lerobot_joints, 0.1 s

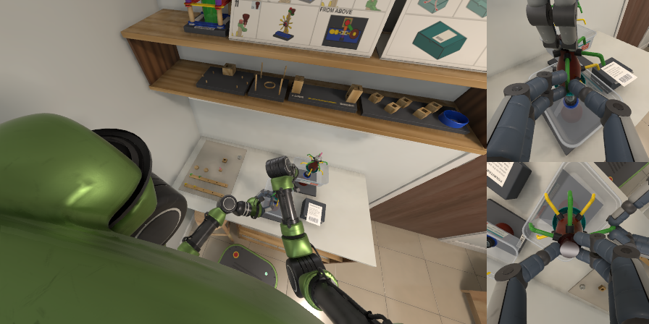R joints -40 13 101 -40 -100 -116, 482 27 295, 0 0 -100, -81 59 0, 15, tips 0 -16 144, 12 16 146, -12 16 146. L joints -7 -31 116 67 -61 16, 414 57 266, 85 -36 -38, -44 -89 -14, 0, tips 0 9 145, 12 -9 146, -12 -8 147. Torso joints 786. Base. Camera 94 35 1019, 48 26 -83, 48 -88 0
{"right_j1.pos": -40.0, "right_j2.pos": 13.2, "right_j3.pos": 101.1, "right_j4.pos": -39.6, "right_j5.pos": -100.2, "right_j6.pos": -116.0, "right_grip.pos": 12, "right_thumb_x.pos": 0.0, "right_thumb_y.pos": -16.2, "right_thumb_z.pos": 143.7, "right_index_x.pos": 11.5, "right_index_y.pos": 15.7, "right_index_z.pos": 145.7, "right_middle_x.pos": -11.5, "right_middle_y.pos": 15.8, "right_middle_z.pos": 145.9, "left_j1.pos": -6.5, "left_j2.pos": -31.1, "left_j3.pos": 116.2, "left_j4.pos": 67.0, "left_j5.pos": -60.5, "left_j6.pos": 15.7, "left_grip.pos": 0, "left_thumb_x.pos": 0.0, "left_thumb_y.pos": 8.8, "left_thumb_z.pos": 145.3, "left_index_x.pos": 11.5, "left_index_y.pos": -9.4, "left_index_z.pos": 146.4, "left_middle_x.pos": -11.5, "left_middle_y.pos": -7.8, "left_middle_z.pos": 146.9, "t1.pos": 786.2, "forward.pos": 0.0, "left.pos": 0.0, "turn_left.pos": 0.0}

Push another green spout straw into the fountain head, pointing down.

{"right_j1.pos": -40.1, "right_j2.pos": 13.1, "right_j3.pos": 101.0, "right_j4.pos": -39.8, "right_j5.pos": -100.1, "right_j6.pos": -115.9, "right_grip.pos": 0, "right_thumb_x.pos": 0.0, "right_thumb_y.pos": 3.3, "right_thumb_z.pos": 134.7, "right_index_x.pos": 11.5, "right_index_y.pos": 0.1, "right_index_z.pos": 139.5, "right_middle_x.pos": -11.5, "right_middle_y.pos": -0.9, "right_middle_z.pos": 139.1, "left_j1.pos": -6.8, "left_j2.pos": -30.9, "left_j3.pos": 116.2, "left_j4.pos": 66.8, "left_j5.pos": -60.4, "left_j6.pos": 16.0, "left_grip.pos": 0, "left_thumb_x.pos": 0.0, "left_thumb_y.pos": 1.4, "left_thumb_z.pos": 142.2, "left_index_x.pos": 11.5, "left_index_y.pos": -2.5, "left_index_z.pos": 143.5, "left_middle_x.pos": -11.5, "left_middle_y.pos": -0.3, "left_middle_z.pos": 143.9, "t1.pos": 786.2, "forward.pos": 0.1, "left.pos": 0.0, "turn_left.pos": 0.0}
